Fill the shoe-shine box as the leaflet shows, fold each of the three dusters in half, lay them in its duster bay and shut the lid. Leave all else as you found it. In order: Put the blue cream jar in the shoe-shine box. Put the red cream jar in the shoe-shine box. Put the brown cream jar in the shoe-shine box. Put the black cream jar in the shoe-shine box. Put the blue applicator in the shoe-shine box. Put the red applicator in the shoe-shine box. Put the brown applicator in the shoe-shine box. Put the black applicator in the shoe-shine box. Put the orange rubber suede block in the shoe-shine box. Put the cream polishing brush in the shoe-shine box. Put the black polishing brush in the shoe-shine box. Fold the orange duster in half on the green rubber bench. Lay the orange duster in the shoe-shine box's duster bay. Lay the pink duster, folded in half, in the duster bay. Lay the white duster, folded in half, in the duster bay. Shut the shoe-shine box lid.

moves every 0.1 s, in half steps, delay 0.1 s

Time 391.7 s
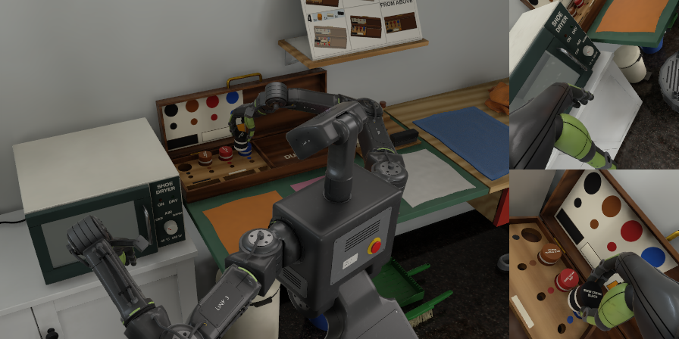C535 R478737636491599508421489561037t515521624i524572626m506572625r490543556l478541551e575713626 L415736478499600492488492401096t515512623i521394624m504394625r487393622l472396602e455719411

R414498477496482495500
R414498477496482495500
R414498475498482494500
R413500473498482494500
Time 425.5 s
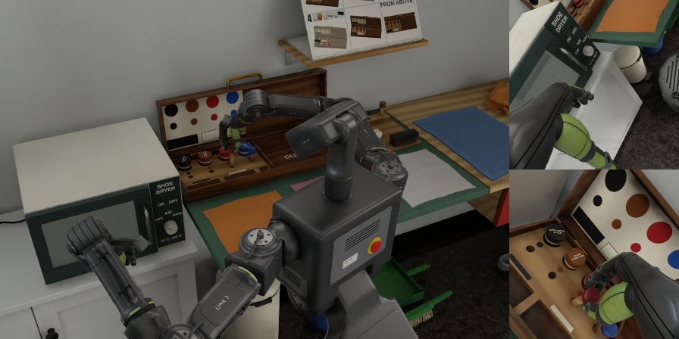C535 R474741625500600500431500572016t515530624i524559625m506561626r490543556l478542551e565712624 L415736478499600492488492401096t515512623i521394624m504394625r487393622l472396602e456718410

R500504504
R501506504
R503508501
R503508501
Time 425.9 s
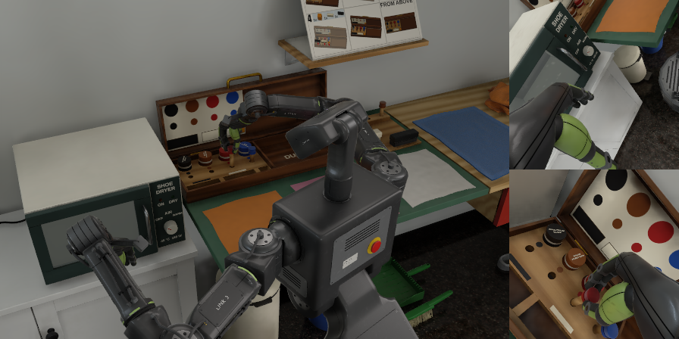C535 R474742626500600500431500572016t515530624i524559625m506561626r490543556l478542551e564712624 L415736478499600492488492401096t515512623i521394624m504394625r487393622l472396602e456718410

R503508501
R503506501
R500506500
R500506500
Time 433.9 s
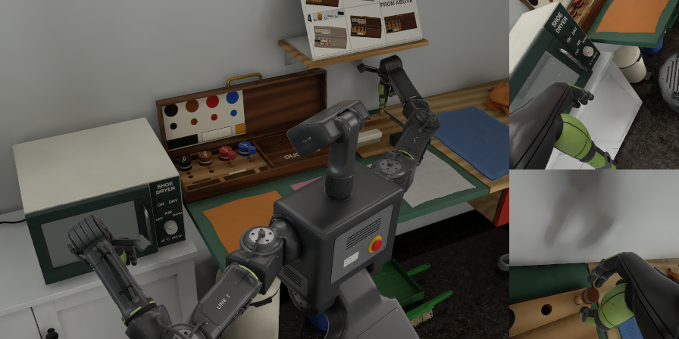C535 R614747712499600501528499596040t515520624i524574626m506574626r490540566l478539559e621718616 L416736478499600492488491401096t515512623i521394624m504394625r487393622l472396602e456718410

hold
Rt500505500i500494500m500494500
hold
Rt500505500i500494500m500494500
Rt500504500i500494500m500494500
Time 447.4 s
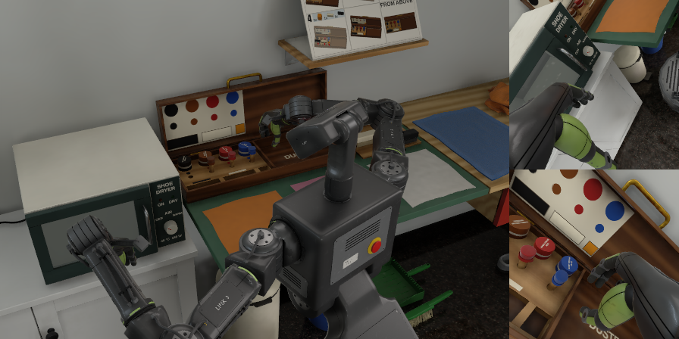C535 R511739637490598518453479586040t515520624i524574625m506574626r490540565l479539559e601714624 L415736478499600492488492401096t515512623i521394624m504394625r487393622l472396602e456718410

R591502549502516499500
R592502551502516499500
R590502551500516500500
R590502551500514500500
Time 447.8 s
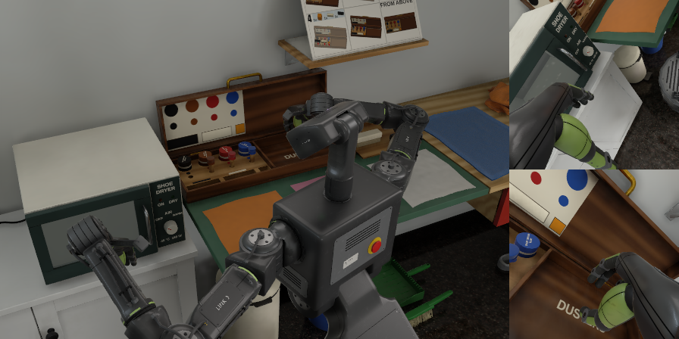C535 R528739646492597521462478590040t515520624i524574625m506574626r490540565l479539559e614716620 L415736478499600492488492401096t515512623i521394624m504394625r487393622l472396602e456718410

R589502549502514499500
R589502549502516499500
R589502549502516499500
R590502551500516500500
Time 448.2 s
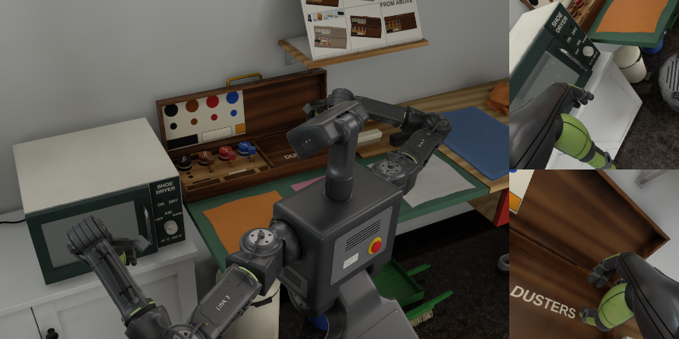C535 R548739656494597522473477593040t515520624i524574625m506574626r490540565l479539559e629718611 L416736478499600492488492401096t515512623i521394624m504394625r487393622l472396602e456718410

R588502552502516499500
R584502553503516501500
R580504559502516499500
R569502570500518500500
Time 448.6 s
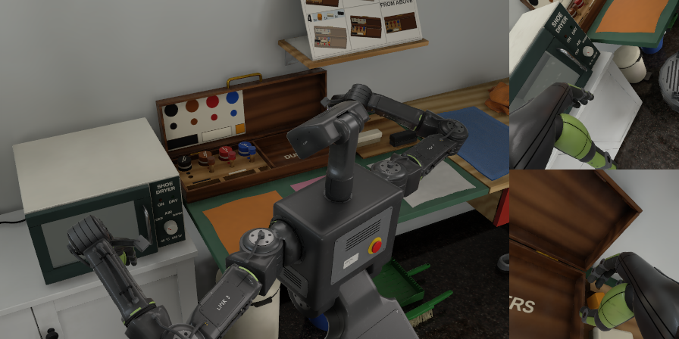C535 R566740667496597524484476596040t515520624i524574625m506574626r490540565l479539559e639719602 L416736478499600492488492401096t515512623i521394624m504394625r487393622l472396602e456718410

R560500580500518500500
R555500584502518499500
R553500585502520499500
R550502581499518498500
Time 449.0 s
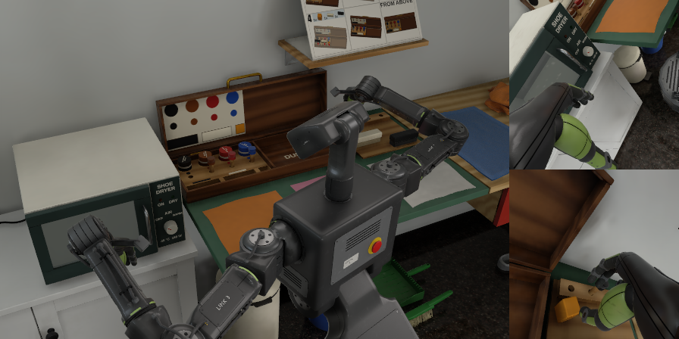C535 R580740684499597524497476597040t515520624i524574625m506574626r490540565l479539559e639720602 L416736478499600492488492401096t515512623i521394624m504394625r487393622l472396602e456718410

R541504574496516500500
R526510558489510500500
R511518541483506500500e466492528 Le501500502
R501520525478502500500
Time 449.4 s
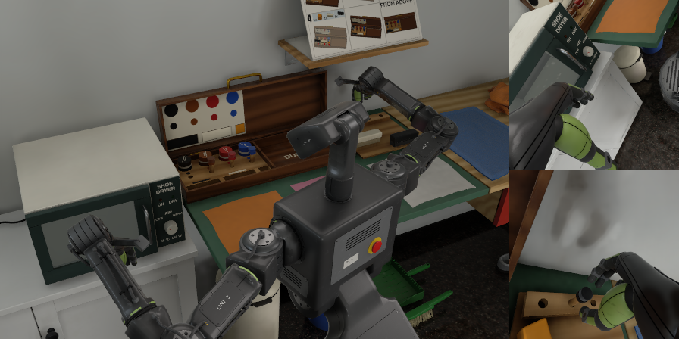C535 R588743699501599515507485599040t515520624i524574625m506574626r490540565l479539559e631719609 L416736478499600492488492401096t515512623i521394624m504394625r487393622l472396602e456718410

R499518513477500502500
R498516505480498503500
R499510503485498501500
hold
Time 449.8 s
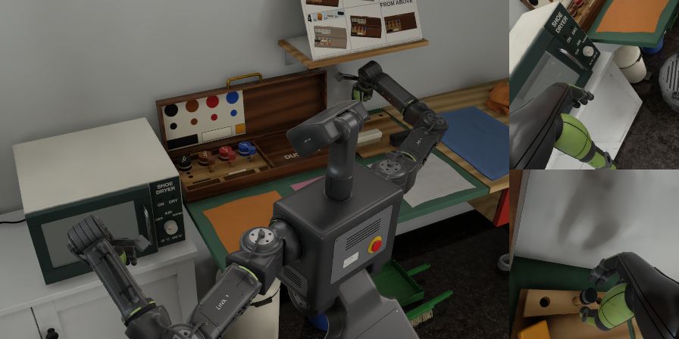C535 R588746700499600502506498600040t515520624i524574625m506574626r490540565l479539559e627718612 L416736478499600492488492401096t515512623i521394624m504394625r487393622l472396602e456718410

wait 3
R498500501
hold
R496502501
hold
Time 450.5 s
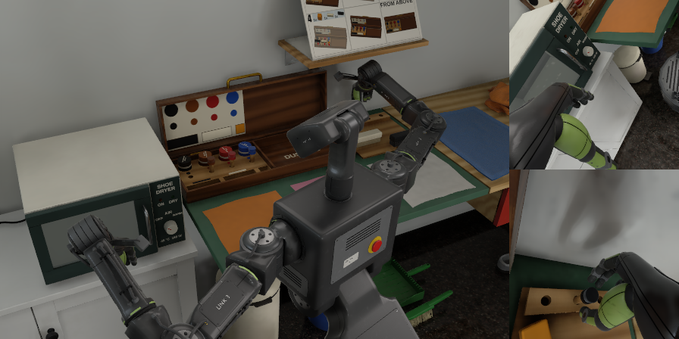C535 R588747700500600500506500600040t515520624i524574625m506574626r490540565l479539559e626718613 L416736478499600492488492401096t515512623i521394624m504394625r487393622l472396602e456718410

hold
R500498500
Rt500505500i500495500m501495500
hold
Ri500495500m500494500
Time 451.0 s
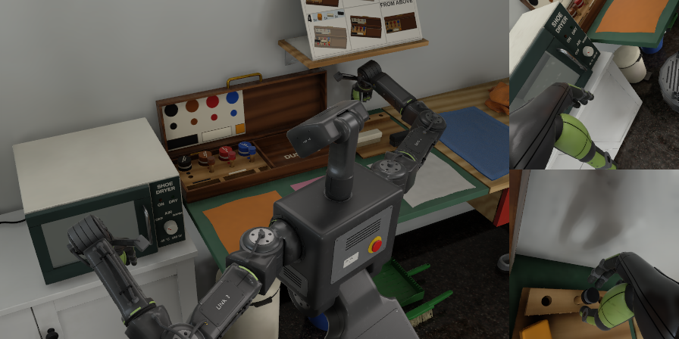C535 R588747700500600500506500600033t515523624i524570625m507570626r490540565l479539559e626718613 L416736478499600492488492401096t515512623i521394624m504394625r487393622l472396602e456718410

Rt500504500i500495500m500494500
Rt500504500i500495500m500494500
Rt500504500i500495500m500494500
Rt500504500i500495500m500494500
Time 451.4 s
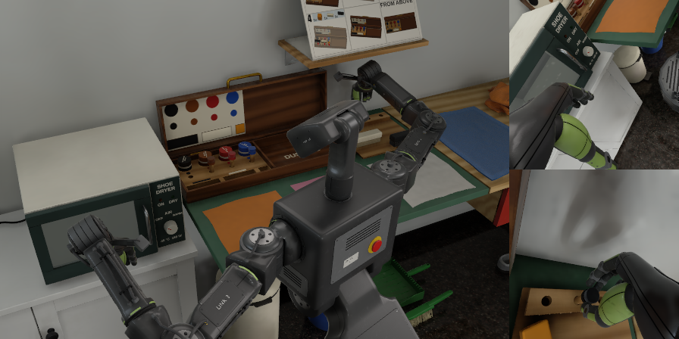C535 R588747700500600500506500600023t515527624i524565625m506564626r490540565l479539559e626718613 L416736478499600492488492401096t515512623i521394624m504394625r487393622l472396602e456718410

Rt500504500i500495500m500494500
Rt499500500i500495500m500500499
Ri500495500
Rt500505499i500499500m500496499
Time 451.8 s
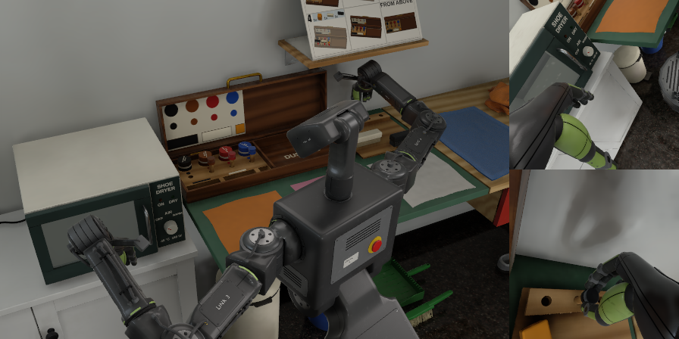C535 R588747700500600500506500600020t515526625i524559626m506562625r490540565l479539559e626718613 L416736478499600492488492401096t515512623i521394624m504394625r487393622l472396602e456718410

Rt501511498i499498499m500493499r500501499l500500499
Rt502514497i499497498m499492498r500500497l500500497
Ri499495498l501500497
Rt501512497r500500497
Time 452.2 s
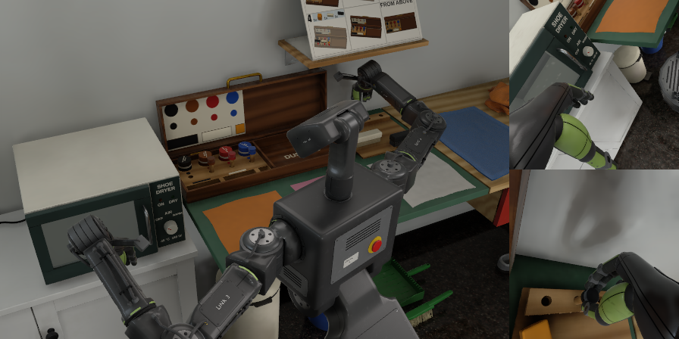C535 R588747700500600500506500600017t516529625i524559625m506561626r490540563l479539557e626718613 L416736478499600492488492401096t515512623i521394624m504394625r487393622l472396602e456718410

Rm500493497r500500497l501501497
hold
Rr500500497l500500498
R499496498r500501497l500500498
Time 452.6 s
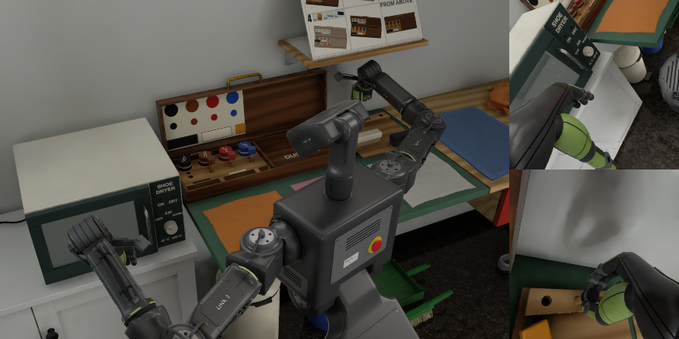C535 R588747700500600500506500600017t516529625i524559625m506560626r490540560l479540554e626718613 L416736478499600492488492401096t515512623i521394624m504394625r487393622l472396602e456718410

R499492498504500500500
R499486496509500501500
R499484492513500499500t500512497r500501498l500501499
R498484490515500499500
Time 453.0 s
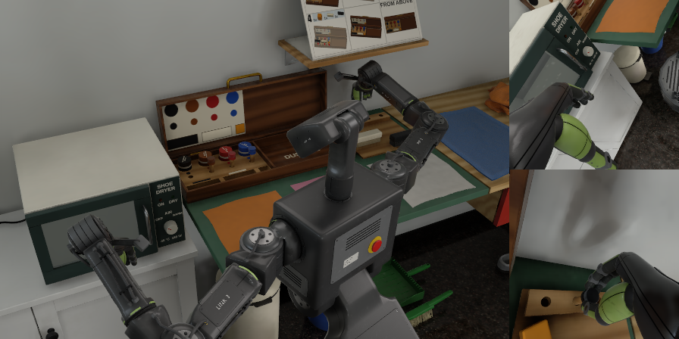C535 R588745700500600505506495600017t516529625i524559625m506560626r490541558l479540553e627718612 L416736478499600492488491401096t515512623i521394624m504394625r487393622l472396602e456718410

R499486487515500499500
R499486487515500499500r499502499l500501499
R499486487515500499500
R496484484515498501500
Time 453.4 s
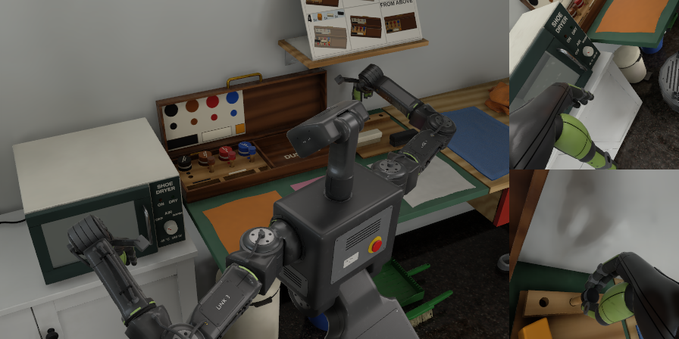C535 R588741697501599517506483598017t516529625i524559625m506560626r490543556l478541551e633719608 L416736478499600492488492401096t515512623i521394624m504394625r487393622l472396602e456718410

R497482482517498500500
R499478475523496498500
R495476465525494497500
R481480445515492499500
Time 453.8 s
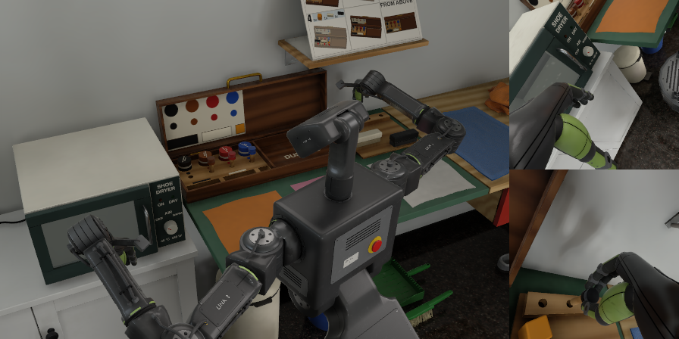C535 R587737692501594533503467594017t516529625i524559625m506560626r490543556l478541551e639719601 L416736478499600492488492401096t515512623i521394624m504394625r487393622l472396602e456718410

R464484428504490500500
R452490418496488501500t499512497m500492497
R446492414494488500500t499514496m500491496
R439494418491486499500t500515495i499494498
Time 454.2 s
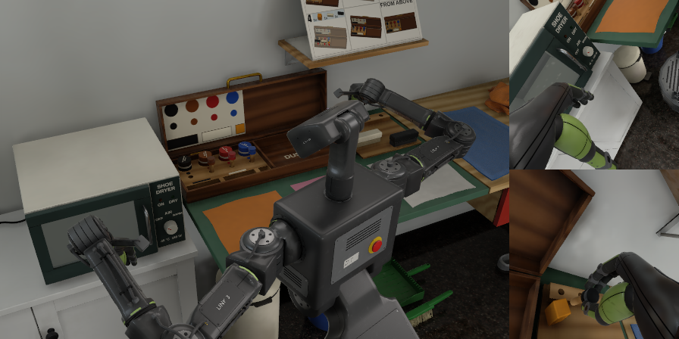C535 R580735677499594534496466594017t515529625i524559625m506560626r490543556l478541551e643719598 L416736478499600492488492401096t515512623i521394624m504394625r487393622l472396602e456718410

R433496425491484499500t500516495m499490495
R421498434491484499500
R413498441491482499500
R408498445493480498500
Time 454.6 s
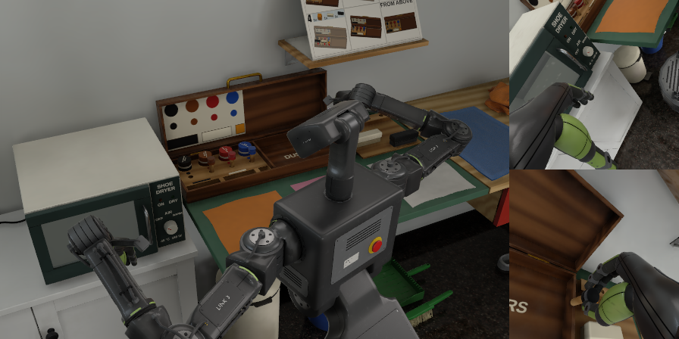C535 R565734661496596529485471594016t515529624i524559625m506560626r490543556l478541551e641719600 L416736478499600492488492401096t515512623i521394624m504394625r487393622l472396602e456718410

R408500445493480498500
R408500445493482498500e444490545
R410498444493480498500e438486545
R411496446495480498500e433482543
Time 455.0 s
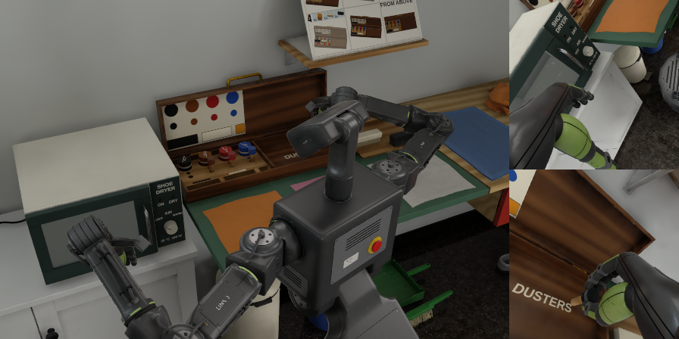C535 R543734647493597523470476592016t515529624i524559625m506560626r490543556l478541551e627717612 L416736478499600492488492401096t515512623i521394624m504394625r487393622l472396602e455719410

R410500444493480498500e424486542
R410500444493480498500e421486539
R410500444493480498500
R411498446495482498500
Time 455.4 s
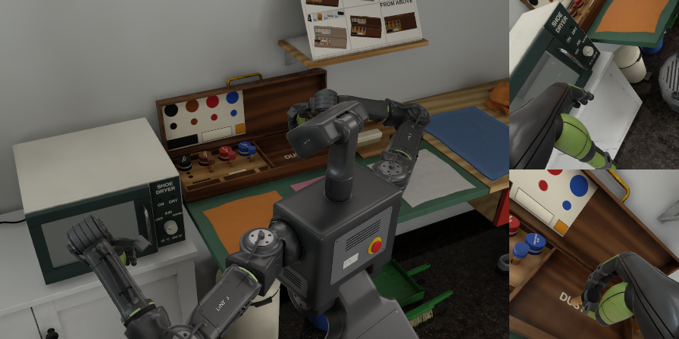C535 R523734635492598518456481588016t515529624i524559625m506560626r490543556l478541551e610714621 L416736478499600492488492401096t515512623i521394624m504394625r487393622l472396602e455719411

R410498449496482500500
R408500454496484500500
R405502459495486498500
R403500464495488498500
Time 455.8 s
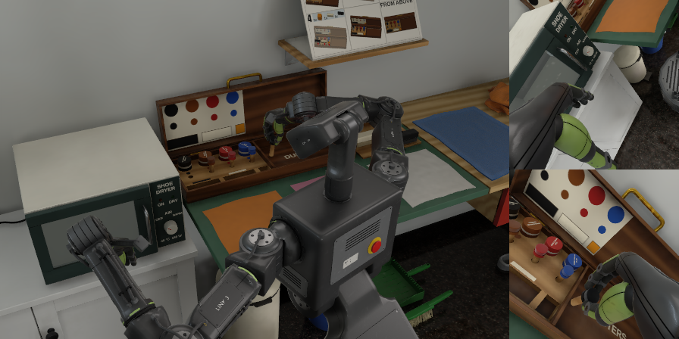C535 R503734624492599513446484582016t515529624i524559625m506560626r490543556l478541551e589711626 L415736478499600492488492401096t515512623i521394624m504394625r487393622l472396602e455719411

R401500465495490498500
R401500465497490497500
R403500464497488499500
R404500466497488499500
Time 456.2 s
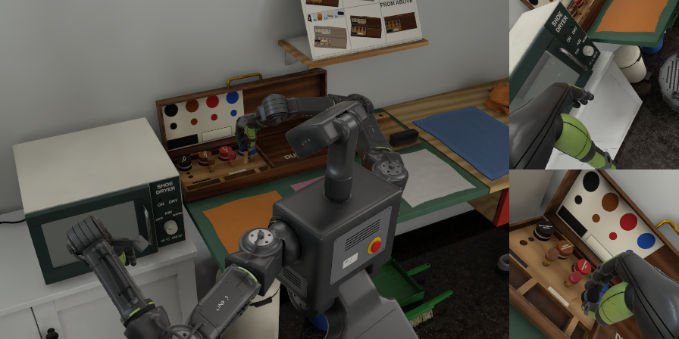C535 R482734616494599510439489578016t515529624i524559625m506560626r490543556l478541551e567709625 L415737478499600492488492401096t515512623i521394624m504394625r487393622l472396602e455719411

R404500466497488499500
R404500466497488499500
R404500468496488500500
R410502476495488498500
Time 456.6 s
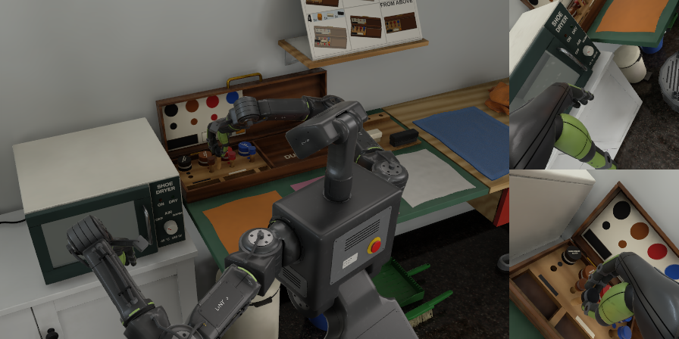C535 R463734610495600507433492573016t515529624i524559625m506560626r490543556l478541551e553708620 L415736478499600492488491401096t515512623i521394624m504394625r487393622l472396602e455719411

R417504489494490496500
R430506507494490496500
R442510522494490496500
R462518523497492497500
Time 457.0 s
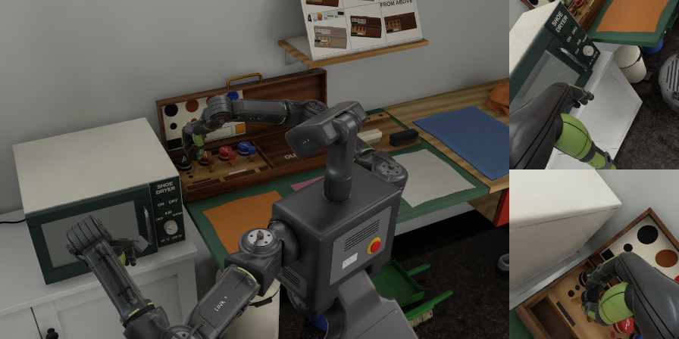C535 R444736609499600501426499567016t515529624i524559625m506560626r490543556l478541551e536707611 L415737478499600492488492401096t515512623i521394624m504394625r487393622l472396602e455719411

R480524516497496499500
R494522507
R501514504500500500500
R503506501
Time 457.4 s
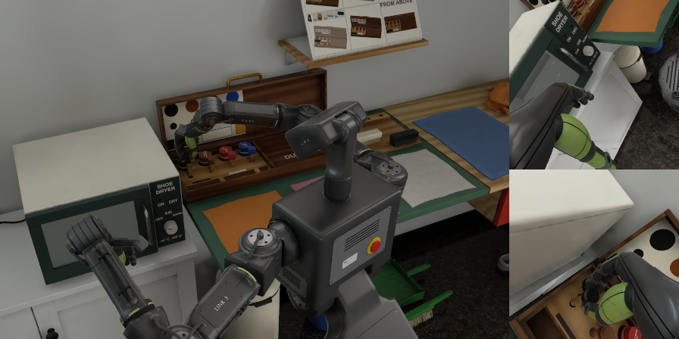C535 R441741611500600500425500566016t515529624i524559625m506560626r490543556l478541551e533710610 L415736478499600492488492401096t515512623i521394624m504394625r487393622l472396602e455719411

hold
Rt500515496m500489495
hold
hold
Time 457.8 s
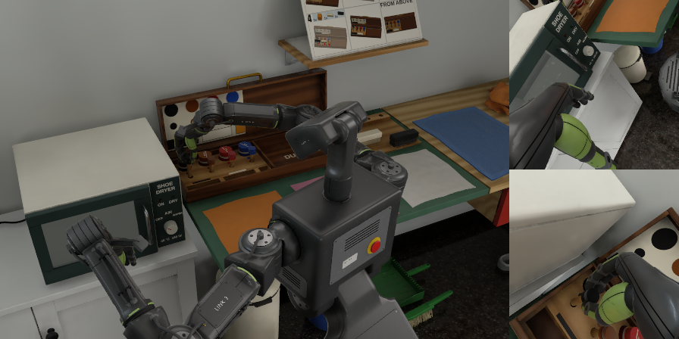C535 R441741611500600500425500566016t515529624i524559625m506560626r490543556l478541551e533710610 L415736478499600492488492401096t515512623i521394624m504394625r487393622l472396602e455719411

hold
R504498500
hold
R504498500
hold
